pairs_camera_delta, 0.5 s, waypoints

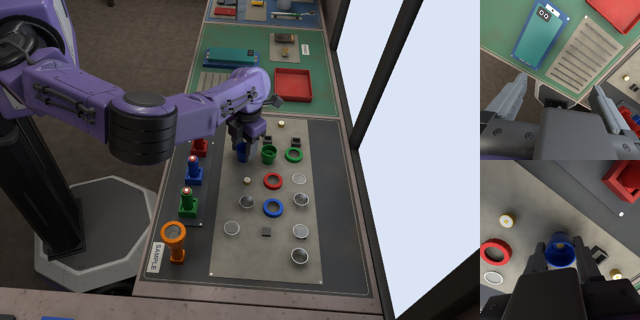R 10 -26 937, -5 66 75, -68 -57 46, 41. L -16 -447 1040, -4 66 75, 35 72 -60, 94. Base. Camera 722, 4 -66 -75

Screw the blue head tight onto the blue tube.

R: position x=+0 y=-28 z=-34 rotation rx=+1.0 ry=-14.0 rz=-16.1 grip=-6 | L: position x=+0 y=+0 z=+0 | base forward=+0 left=+0 turn_left=+0.1
